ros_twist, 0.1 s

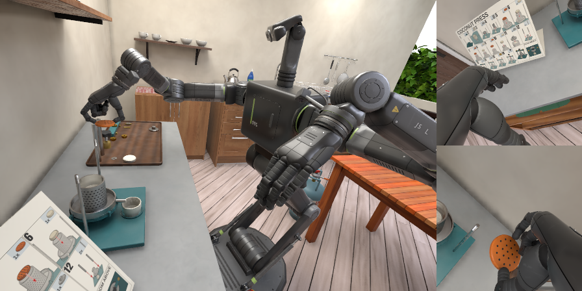R 627 -158 259, 0 0 -100, 100 -8 0, 32, tips 16 15 109, 16 79 109, 6 44 69, -10 41 61, -21 38 55. L 344 367 294, 0 0 -100, -100 1 0, 96, tips 15 12 123, 21 -106 124, 4 -106 125, -13 -107 122, -28 -104 102. Base. Camera 657 587 535, -50 -76 -42, -86 49 13

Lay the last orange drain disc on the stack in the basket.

right_twist: {linear: {x: 0.087, y: 0.226, z: -0.004}, angular: {x: 0.00, y: 0.00, z: 0.00}}
right_gripper: {position: 0.017}
right_thumb: {thumb_x: 0.000, thumb_y: 0.000, thumb_z: 0.000}
right_index: {index_x: 0.000, index_y: 0.000, index_z: 0.000}
right_middle: {middle_x: 0.000, middle_y: 0.000, middle_z: 0.000}
right_ring: {ring_x: 0.000, ring_y: 0.000, ring_z: 0.000}
right_little: {little_x: 0.000, little_y: 0.000, little_z: 0.000}
left_twist: {linear: {x: 0.000, y: 0.000, z: 0.000}, angular: {x: -0.02, y: 0.01, z: 0.00}}
left_gripper: {position: 0.096}
left_thumb: {thumb_x: 0.000, thumb_y: 0.000, thumb_z: 0.000}
left_index: {index_x: 0.000, index_y: 0.000, index_z: 0.000}
left_middle: {middle_x: 0.000, middle_y: 0.000, middle_z: 0.000}
left_ring: {ring_x: 0.000, ring_y: 0.000, ring_z: 0.000}
left_little: {little_x: 0.000, little_y: 0.000, little_z: 0.000}
cmd_vel: {linear: {x: 0.000, y: 0.000}, angular: {z: 0.00}}
